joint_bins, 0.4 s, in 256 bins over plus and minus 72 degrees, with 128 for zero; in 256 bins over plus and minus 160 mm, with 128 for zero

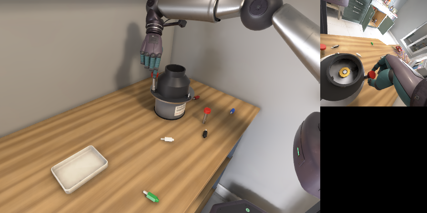R joints 8 67 14 30 18 104 -122, 655 33 195, 0 0 -100, -54 84 0, 12, tips 15 27 125, 15 66 126, 7 43 74, -10 40 66, -21 39 59. Torso joints 710. Base. Camera 307 546 483, 42 -70 -58, -82 -56 8

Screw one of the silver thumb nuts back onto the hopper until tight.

133 111 122 160 143 95 150 0 129 138 125 130 119 124 128 128 125 128 128 124 129 129 125 128 128 128 128
